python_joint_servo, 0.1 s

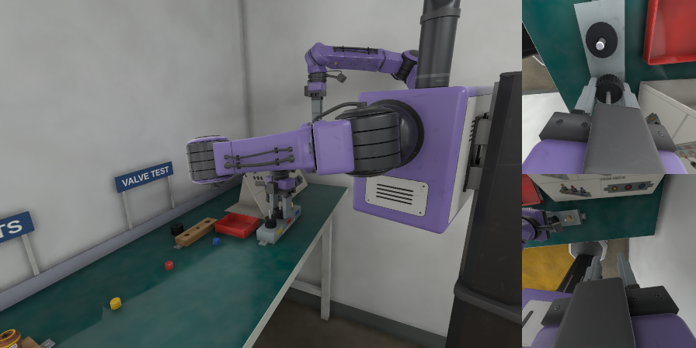R joints 138 43 66 100 -16 -117 67, 460 -181 348, 0 0 -100, 39 -92 0, 31. L joints 82 33 84 108 -69 -100 -162, 433 64 53, 0 0 -100, 100 2 0, 44. Torso joints 711. Base. Camera -121 651 419, 71 -65 -27, -68 -73 -5
right.servo_j([2.410, 0.751, 1.148, 1.749, -0.285, -2.036, 1.178])
right.gripper.move(0.031)
left.servo_j([1.433, 0.576, 1.474, 1.890, -1.202, -1.737, -2.824])
left.gripper.move(0.044)
torso.move(0.711)
base.move(0.000, 0.000, 0.000)

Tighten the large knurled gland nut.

right.servo_j([2.410, 0.752, 1.148, 1.750, -0.284, -2.036, 1.178])
left.servo_j([1.432, 0.576, 1.475, 1.890, -1.202, -1.738, -2.840])
left.gripper.move(0.056)
base.move(0.000, 0.000, -0.001)
